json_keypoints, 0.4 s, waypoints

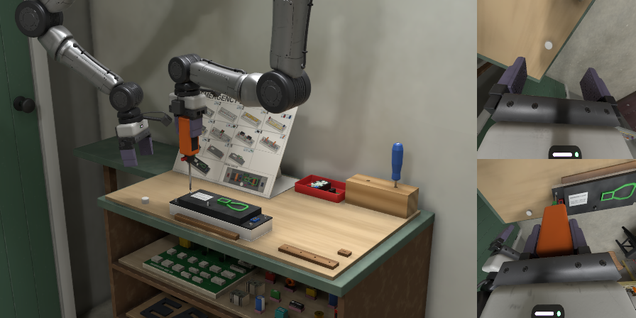R 102 121 241, 0 0 -100, -9 -100 0, 42. L 32 251 162, 4 -13 -99, -96 -30 0, 94. Base. Camera -1215 -943 737, 78 53 -33, 56 -83 -1
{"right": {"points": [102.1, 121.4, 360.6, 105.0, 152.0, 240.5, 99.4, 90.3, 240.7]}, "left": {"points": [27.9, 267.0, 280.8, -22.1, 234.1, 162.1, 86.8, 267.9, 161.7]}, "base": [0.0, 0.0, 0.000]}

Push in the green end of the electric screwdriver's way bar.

{"right": {"points": [102.2, 121.0, 348.4, 104.6, 146.7, 228.3, 100.0, 94.9, 228.4]}, "left": {"points": [27.9, 267.1, 280.8, -22.0, 234.1, 162.1, 86.9, 267.9, 161.8]}, "base": [0.0, -0.1, 0.000]}
